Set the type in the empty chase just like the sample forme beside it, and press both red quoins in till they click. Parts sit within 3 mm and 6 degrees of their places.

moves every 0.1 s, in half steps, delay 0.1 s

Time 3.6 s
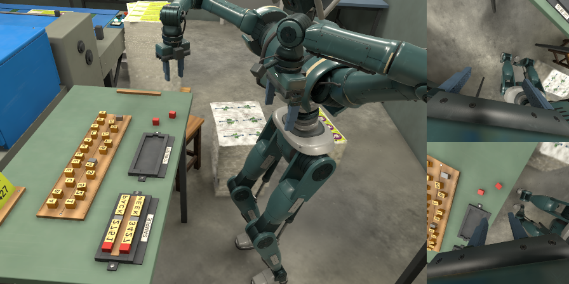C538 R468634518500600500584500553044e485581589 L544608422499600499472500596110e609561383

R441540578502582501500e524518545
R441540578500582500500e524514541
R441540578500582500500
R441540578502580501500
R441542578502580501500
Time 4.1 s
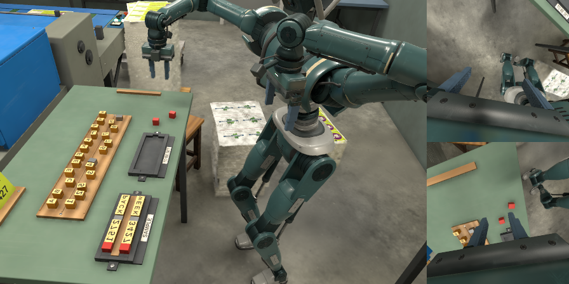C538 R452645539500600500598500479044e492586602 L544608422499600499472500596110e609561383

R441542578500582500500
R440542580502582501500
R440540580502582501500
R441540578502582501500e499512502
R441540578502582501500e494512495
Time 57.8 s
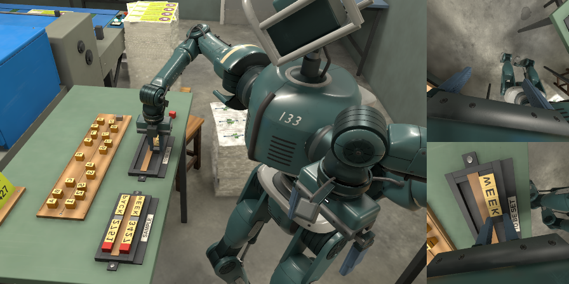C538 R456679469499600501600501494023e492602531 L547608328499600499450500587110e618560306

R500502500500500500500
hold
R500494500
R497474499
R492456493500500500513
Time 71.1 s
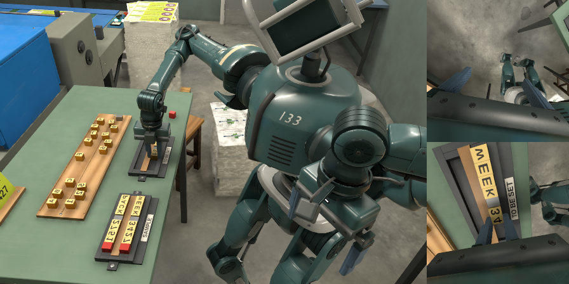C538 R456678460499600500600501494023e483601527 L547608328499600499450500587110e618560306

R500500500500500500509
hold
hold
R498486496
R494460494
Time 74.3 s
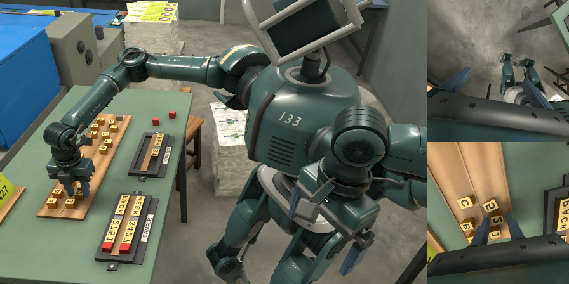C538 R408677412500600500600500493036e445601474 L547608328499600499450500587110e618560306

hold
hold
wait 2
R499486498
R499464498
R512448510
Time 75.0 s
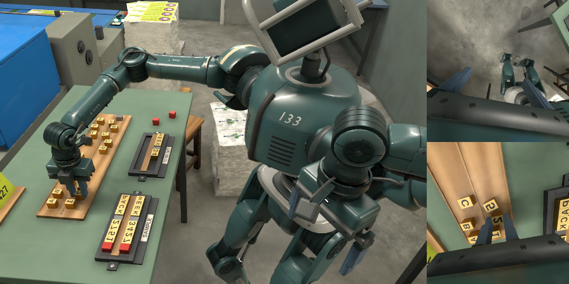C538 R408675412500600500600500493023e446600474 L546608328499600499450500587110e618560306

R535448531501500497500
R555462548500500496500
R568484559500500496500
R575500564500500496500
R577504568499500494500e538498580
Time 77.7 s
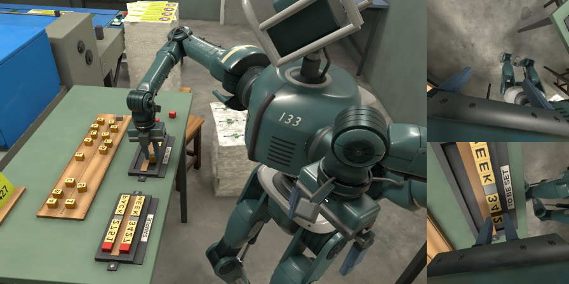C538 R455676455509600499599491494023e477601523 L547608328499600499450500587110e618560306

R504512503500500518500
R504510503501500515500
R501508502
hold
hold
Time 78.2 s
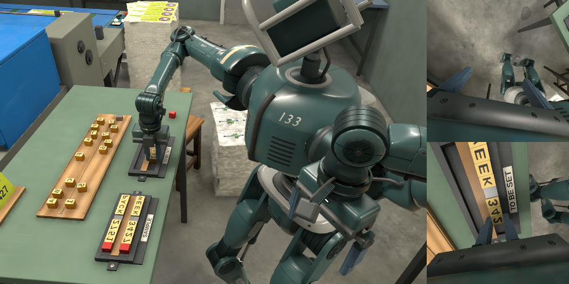C538 R455678456499600500600501494023e479602524 L547608328499600499450500587110e618560306

R500500500500500500510
R500500500500500500509
hold
hold
R500496500
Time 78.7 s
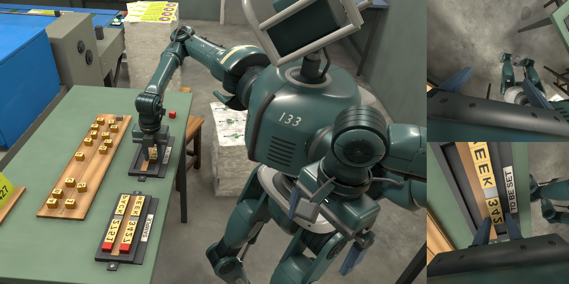C538 R455678456499600500600501494032e479602524 L547608328499600499450500587110e618560306

R498478501
R492458502500500500512
R465460514
R434474529500498500500
R415488536
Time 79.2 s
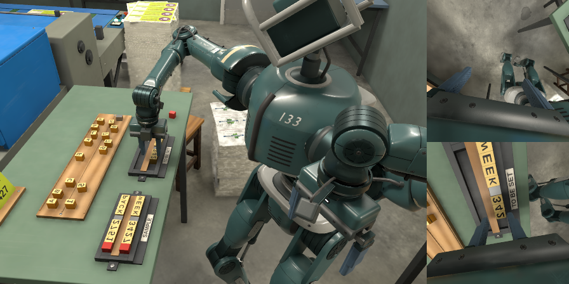C538 R452672457499600500600501494044e481601525 L547608328499600499450500587110e618560306

R411496538500498500500
R411498538502496499500
R411498538
R413500537500498500500
R417502535500498500500
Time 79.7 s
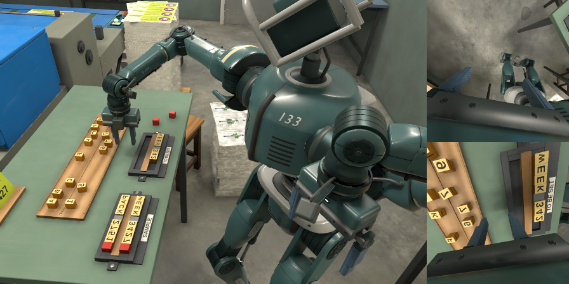C538 R426670468500600500600500497044e476600522 L547608328499600499450500587110e618560306

R435508528e474492482
R456514519501498502500e481494485
R478510510e489498492
R493504504e497500499
Re500500500
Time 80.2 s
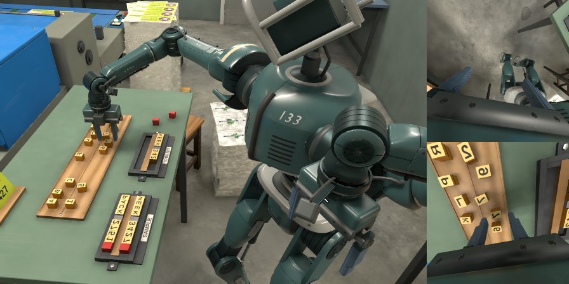C538 R414672474500600500600500499044e471600519 L546608328499600499450500587110e618560306

hold
R500504500500500500492
R498518501
R499534503
R499526503
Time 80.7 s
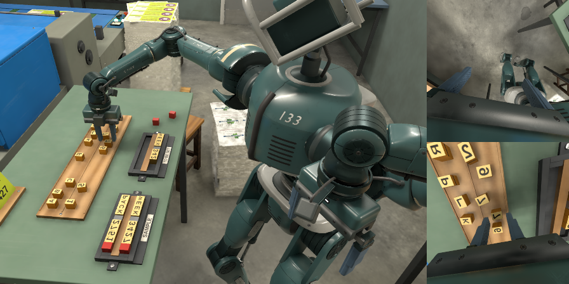C538 R413674474500600500600500498036e471600518 L547608328499600499450500587110e618560306

hold
hold
hold
R500500500500500500479
hold
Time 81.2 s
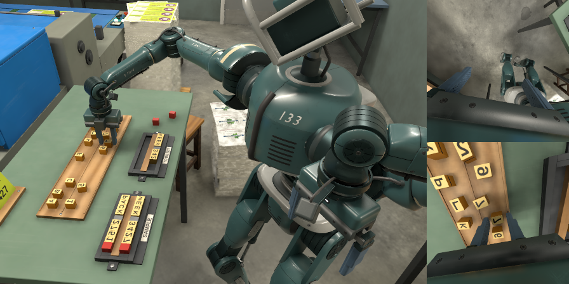C538 R413677474500600500600500499036e470600518 L547608328499600499450500587110e618560306

hold
hold
hold
hold
R500484500
R499458498
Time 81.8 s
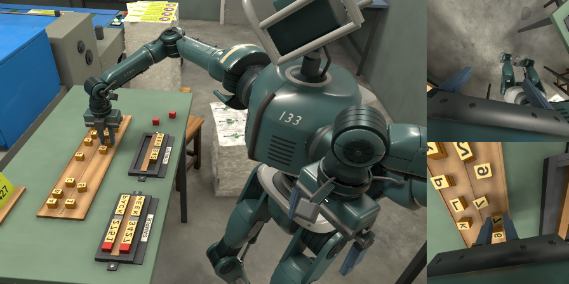C538 R413676474500600500600500499023e471600518 L546608328499600499450500587110e618560306

R518444486
R551452468500502496500
R578470454501502493500
R592490447501502493500
R594502443499504494500
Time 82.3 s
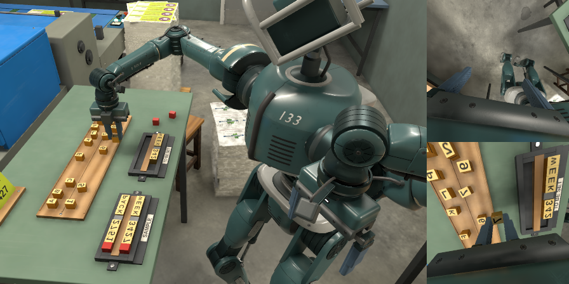C538 R428666465503600500600497497023e475599521 L547608328499600499450500587110e618560306

R598508441498504492500
R598508441500504491500
R595510445501502493500
R576520455499502494500
R547536473
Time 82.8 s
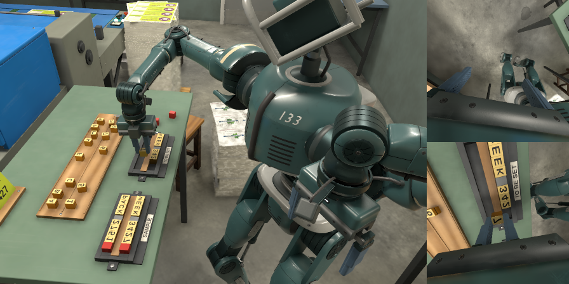C538 R451668452508600500600492495023e474600521 L547608328499600499450500587110e618560306

R521536489e488498490 Le500502500
R507518496
hold
hold
hold
R500508504
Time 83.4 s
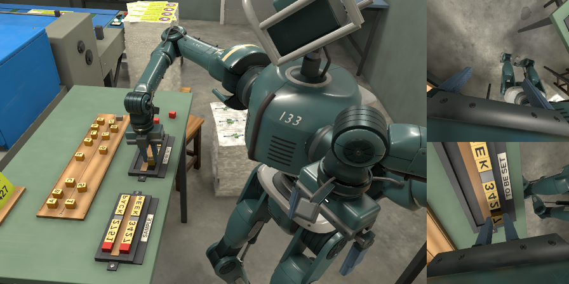C538 R455674449509600499599490494023e472600519 L547608328499600499450500587110e618560306

R499514507497500499500
R499512507
R498506505499500503500
R500508504501500511500
R502514504501500520500
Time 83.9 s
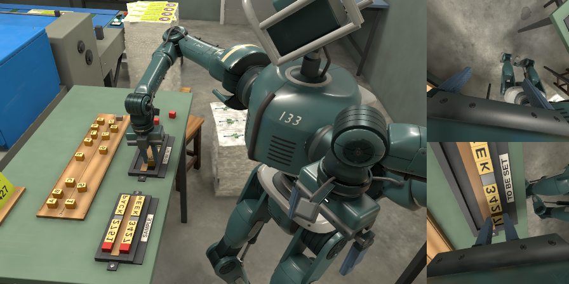C538 R455676451509600498599491494023e473600520 L546608328499600499450500587110e618560306

R504512503501500515500
R501506502501500506500
hold
R500502500
hold
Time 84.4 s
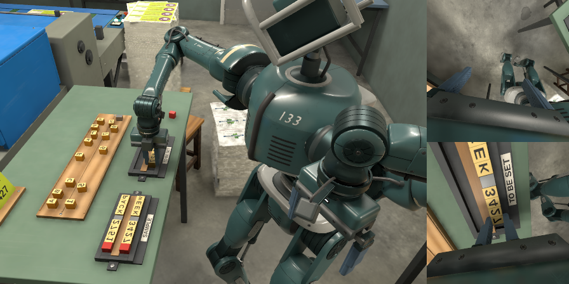C538 R455678451499600499600501494023e474601521 L547608328499600499450500587110e618560306

hold
R500500500500500500510
R500500500500500500509
hold
hold
R498486501
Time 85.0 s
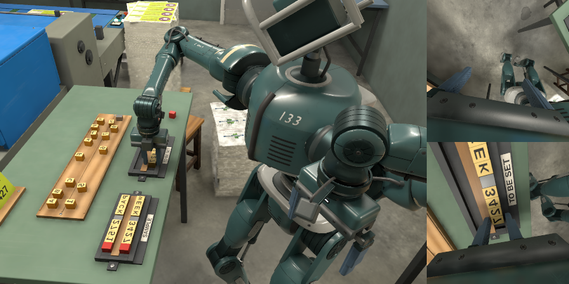C538 R455678451499600499600501494032e474601521 L547608328499600499450500587110e618560306

R495462503
R475454518500500500512
R445468541
R423486559
R415496566
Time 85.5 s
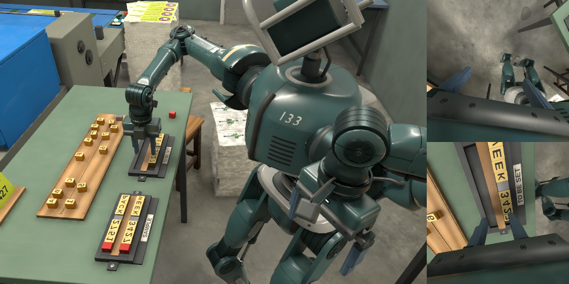C538 R445670459500600499600500494044e479600525 L547608328499600499450500587110e618560306

R415500566
R416500563
R414498564
R414498564
R416500563
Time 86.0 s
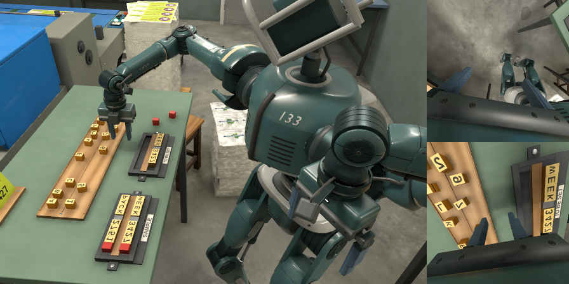C538 R422670477500600499600500494044e478600524 L547608328499600499450500587110e618560306

R414500564503500501500
R414500564
R416498563e461492469 Le500500500
R428504556
R444510543
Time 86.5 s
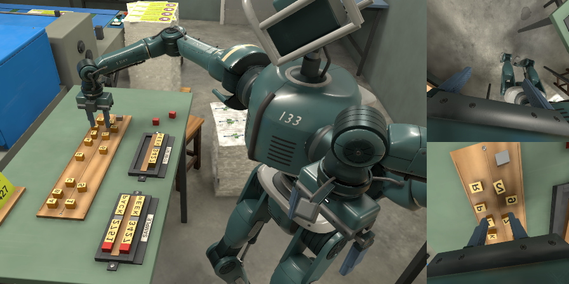C538 R401670492500600500600500494044e471599518 L546608328499600499450500587110e618560306

R467514527
R485506510
R496502502
hold
hold
hold
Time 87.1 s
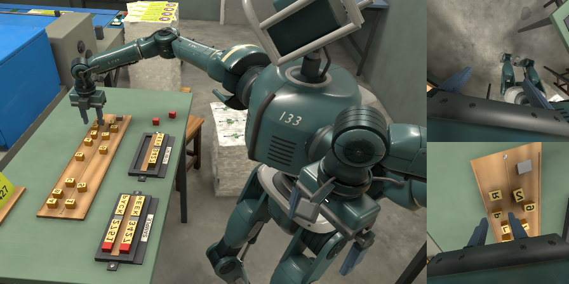C538 R395672496500600500600500494044e466599514 L547608328499600499450500587110e618560306

R500510500
R500520500500498500492
R502524499
R500520500
R500512500
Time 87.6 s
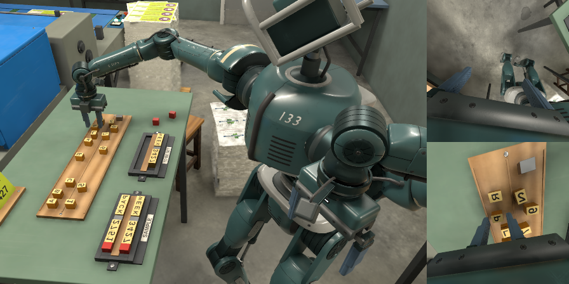C538 R395676496500600500600500495036e466600513 L546608328499600499450500587110e618560306

hold
hold
hold
R500500500500500500479
hold
hold
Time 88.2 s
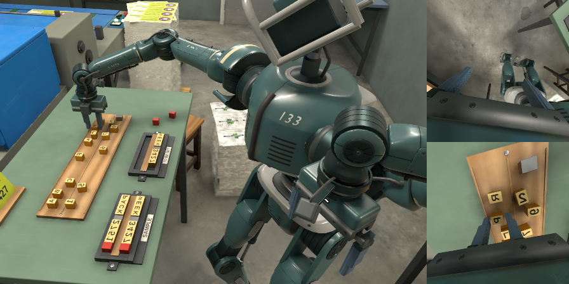C538 R395677496500600500600500495025e465600513 L547608328499600499450500587110e618560306

hold
hold
hold
R500486500
R499462498
R516448496
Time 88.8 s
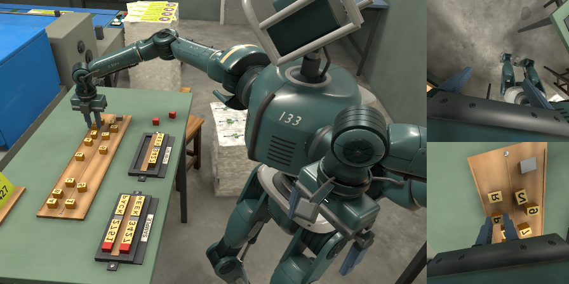C538 R395673496500600500600500495023e466600514 L546608328499600499450500587110e618560306

R544448490501500502500
R571464485500502504500
R590486482500502504500
R596502481500500504500
R598506480500500504500
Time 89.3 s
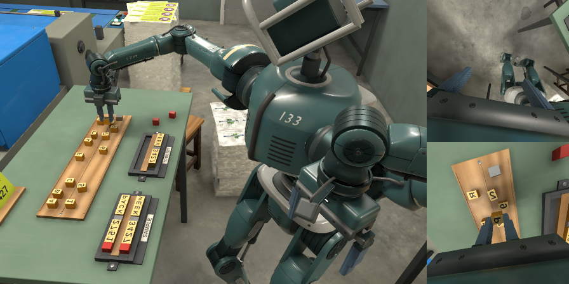C538 R414666492495600501600505494023e482601527 L547608328499600499450500587110e618560306

R600506479500500504500e576516537
R600506479498500505500e575520530
R598508480
R596510481499500503500
R576520485500500504500
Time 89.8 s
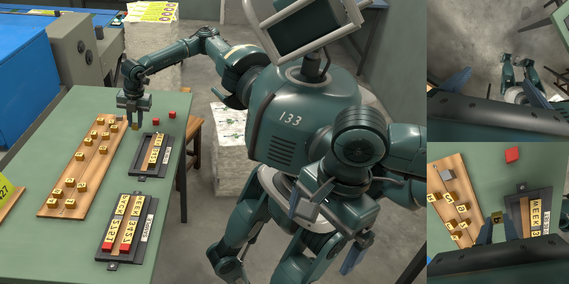C538 R438668488491600501599509494023e499604534 L547608328499600499450500587110e618560306

R543534491
R518532495
R506516499
hold
hold
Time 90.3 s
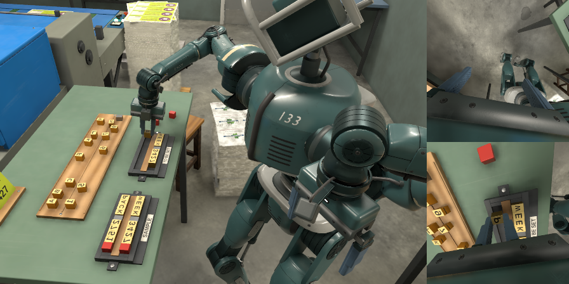C538 R446673486489599501599511494023e506604536 L546608328499600499450500587110e618560306

R498500496
R497504495497502499500
R497510499
R500514504
R503510505
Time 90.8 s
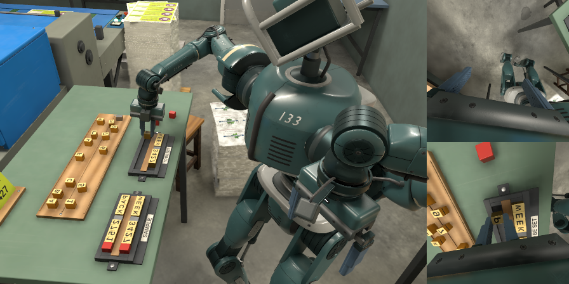C538 R446675486490599500599510493023e506604535 L547608328499600499450500587110e618560306

R505506504501500497500
R502508504499500489500
R497512504500500482500
R497512504500500484500
R499508503
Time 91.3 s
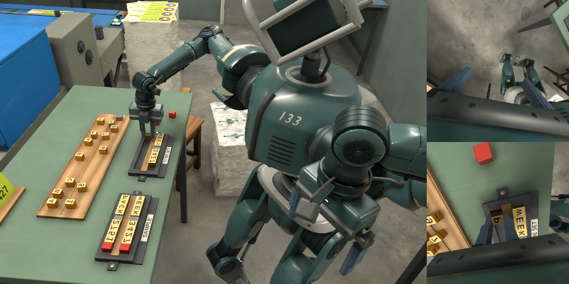C538 R446678487500600500600500493023e501603534 L546608328499600499450500587110e618560306

hold
hold
hold
R500502500499500498510
R500502500500500500509
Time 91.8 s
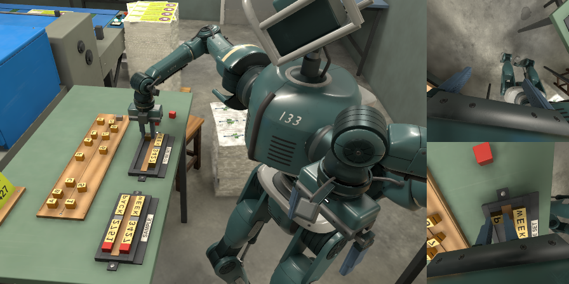C538 R446678487500600500600500493023e501603534 L547608328499600499450500587110e618560306

R498502501500500500500
hold
R499494498e502510499
R497472495
R491452487500500500512
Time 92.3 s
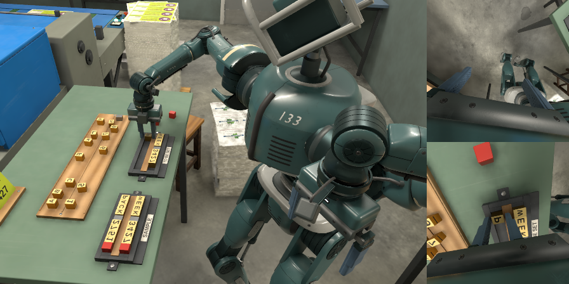C538 R446678487500600499600500493032e501604534 L546608328499600499450500587110e618560306

R473460458
R453478428
R440492412
R439498410500498500500
R440500412
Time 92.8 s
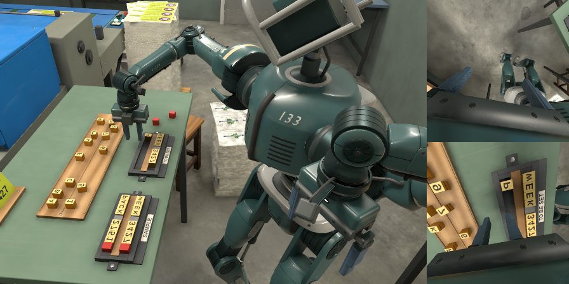C538 R434670468501600499600499494041e481600525 L546608328499600499450500587110e618560306

R441500411
R439500410501500502500
R439498410e425482418
R440498412
R440498412
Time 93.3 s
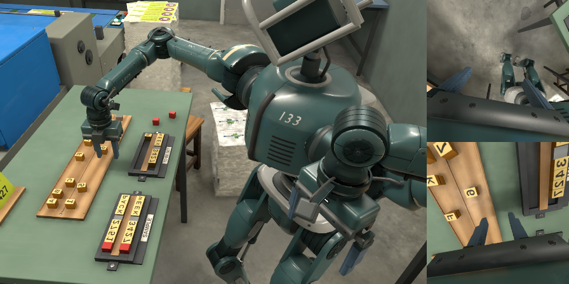C538 R419670446500600500600500494044e462597509 L546608328499600499450500587110e618560306

R441500411500498500500
R439500410
R439500410
R440500412
R440498412
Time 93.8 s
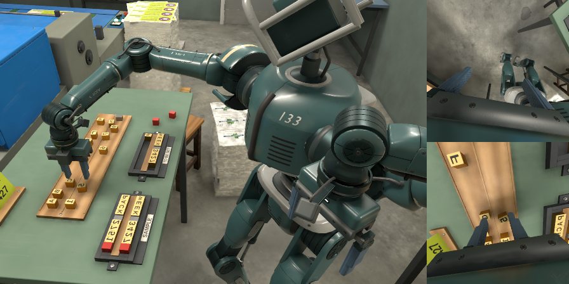C538 R401670420501600500600499495044e446598477 L547608328499600499450500587110e618560306

R441500416501498502500
R453508432
R468516453
R484512479499500503500
R493504495
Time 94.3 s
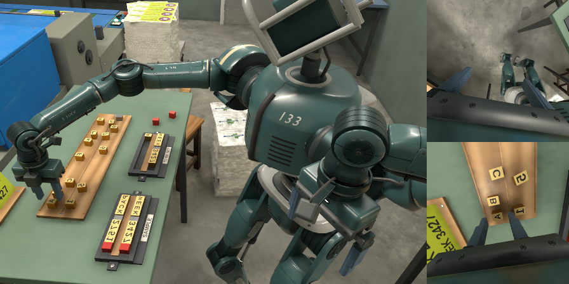C538 R391672404501600500600499496044e444602455 L547608328499600499450500587110e618560306

hold
hold
R503520501500500500492
R504534500
R504526500
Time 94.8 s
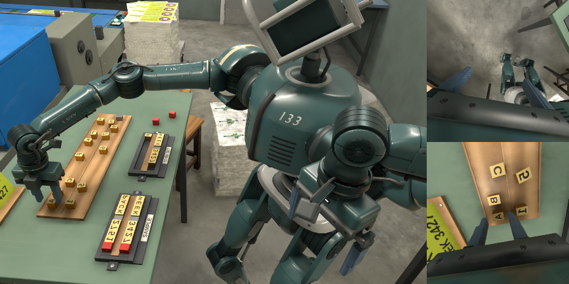C538 R391676404501600500600499496036e445604454 L547608328499600499450500587110e618560306

R502508499
hold
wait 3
R500500500500500500479
hold
hold
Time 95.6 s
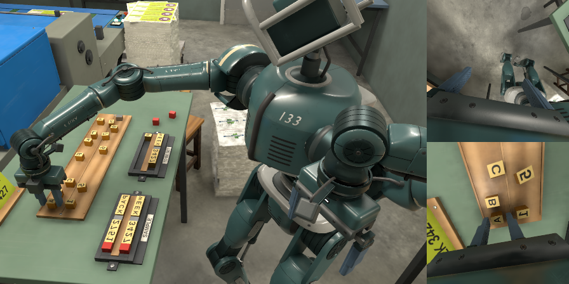C538 R392677404500600500600500496032e445605454 L547608328499600499450500587110e618560306

hold
hold
hold
R500486500
R500458500
R510442515
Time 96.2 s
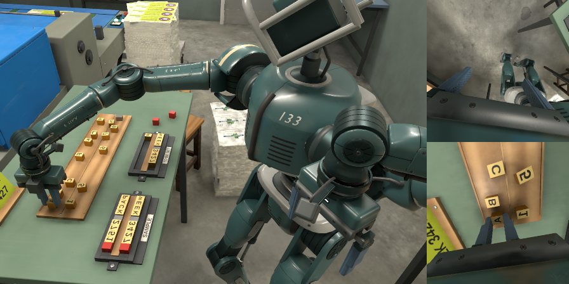C538 R392675404500600500600500496023e444603455 L546608328499600499450500587110e618560306

R531448545501500502500e498454578 Le500500500
R548468569
R560486583499502503500
R565500588
R566504590501500502500
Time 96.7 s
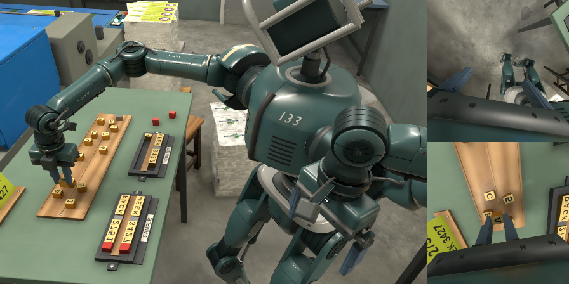C538 R400666416498600500600502496023e446595475 L546608328499600499450500587110e618560306

R565502588501500502500
R565502588
R565504588501502502500
R563504589499502503500
R563502589499500503500
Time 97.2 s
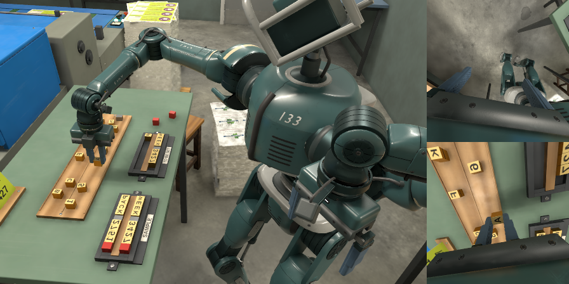C538 R420666443495600500600505495023e462597509 L546608328499600499450500587110e618560306

R565502588501500502500
R565502588502500504500
R563502589
R562504587501502502500
R561508585501502502500e611528552
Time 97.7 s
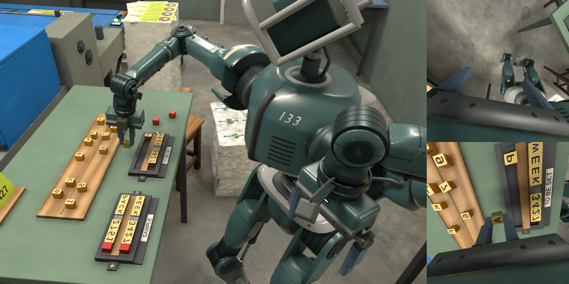C538 R435667465491600500599509495023e481601526 L546608328499600499450500587110e618560306

R549518567e591526535
R530534539500500500500
R511534517
R504518507
R501504502
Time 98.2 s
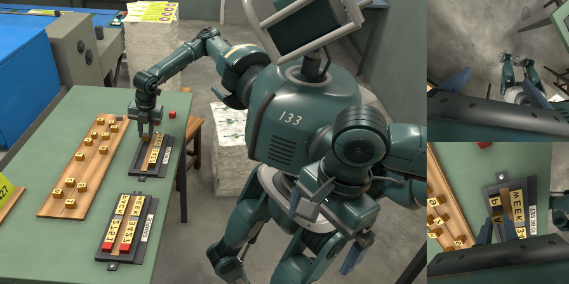C538 R446673479490600501599510494023e500605534 L547608328499600499450500587110e618560306

hold
hold
R499508503498500501500
R501514506
R504512507
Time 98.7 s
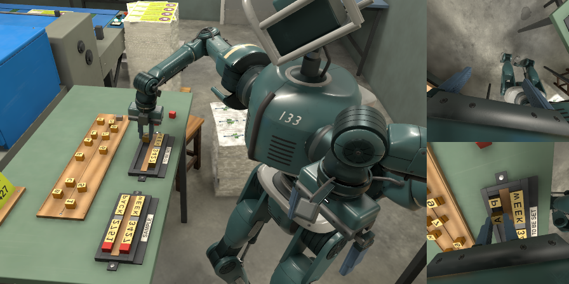C538 R446675480490600500599510494023e501605534 L546608328499600499450500587110e618560306

R505506504
R502508504500500491500
R497512504499500480500
R497514504500500482500
R499508503
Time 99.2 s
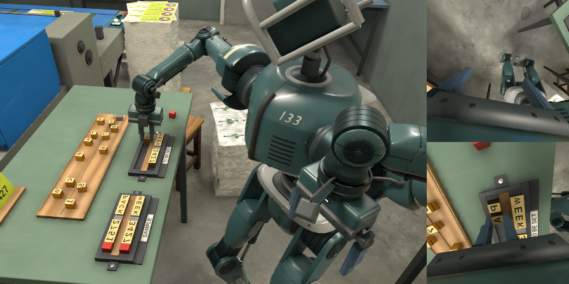C538 R446677481497600500600503494023e499604534 L547608328499600499450500587110e618560306

R501502502
hold
hold
R500500500500500500510
R500500500500500500509
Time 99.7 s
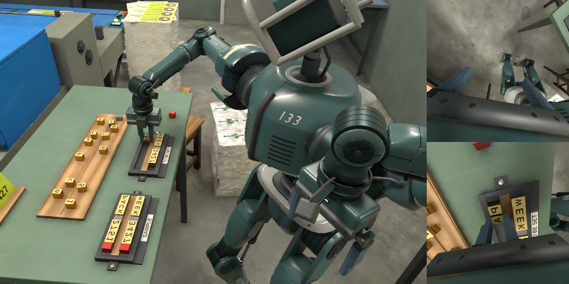C538 R446678481500600500600500494023e497604533 L546608328499600499450500587110e618560306

hold
hold
R499496498
R495474496
R490454490500500500512
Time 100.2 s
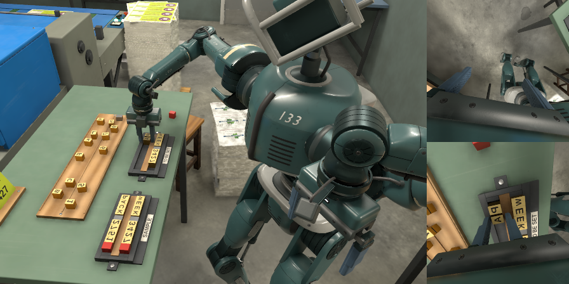C538 R445676481500600500600500494032e497604533 L546608328499600499450500587110e618560306

R469460462
R445476434500498500500
R431490421
R428498420500498500500
R428500420
